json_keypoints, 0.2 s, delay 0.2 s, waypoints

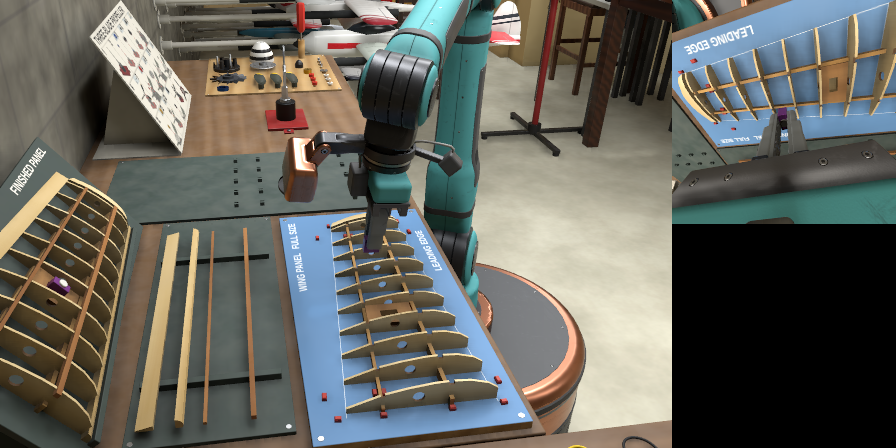R 339 414 89, 8 -13 -99, 4 99 -12, 11. Camera 536 1162 538, -16 -86 -49, -98 19 0
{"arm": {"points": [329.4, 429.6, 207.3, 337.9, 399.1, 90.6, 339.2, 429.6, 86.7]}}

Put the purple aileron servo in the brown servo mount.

{"arm": {"points": [325.3, 502.2, 186.3, 330.8, 482.5, 67.7, 331.6, 502.4, 66.1]}}
